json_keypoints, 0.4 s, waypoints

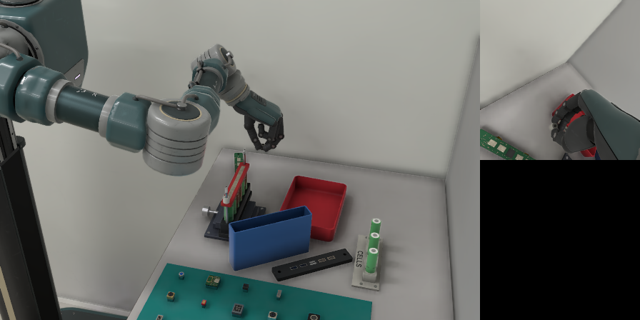R 474 172 910, 1 0 -100, 97 24 1, 4, tips 15 37 124, 24 58 126, 6 53 124, -10 41 60, -22 41 54. Base. Camera 655 -917 1568, -18 83 -54, 98 21 0
{"arm": {"points": [472.8, 171.7, 1029.9, 462.6, 169.1, 909.8, 485.6, 174.6, 910.0], "thumb": [14.8, 36.9, 123.8], "index": [23.6, 57.9, 125.9], "middle": [6.4, 53.2, 124.0], "ring": [-9.8, 41.2, 59.8], "little": [-21.7, 40.6, 54.2]}, "base": [0.0, 0.0, 0.000]}

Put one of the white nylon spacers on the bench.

{"arm": {"points": [486.9, 221.6, 960.5, 479.5, 219.4, 840.3, 498.0, 227.0, 840.7], "thumb": [16.7, 44.1, 121.7], "index": [22.6, 51.8, 123.9], "middle": [6.4, 51.1, 123.0], "ring": [-9.8, 42.5, 57.3], "little": [-21.5, 41.7, 51.7]}, "base": [-0.3, 0.0, -0.001]}
